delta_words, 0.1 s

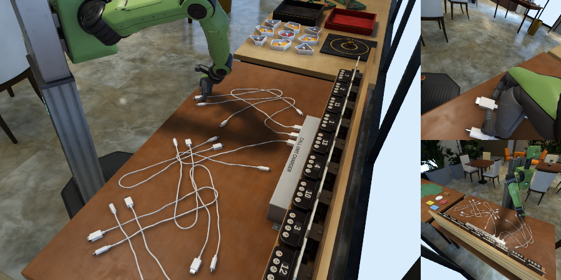R -32 737 1108, -26 95 -16, -13 13 98, 13, tips 17 27 107, 17 67 108, 6 43 74, -10 40 66. Base. Camera 1536, 0 65 76, 100 -1 0

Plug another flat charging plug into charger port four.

R right 0 tipaway 0 open 1t500500501i500500500m500500500r500500500 B500500500
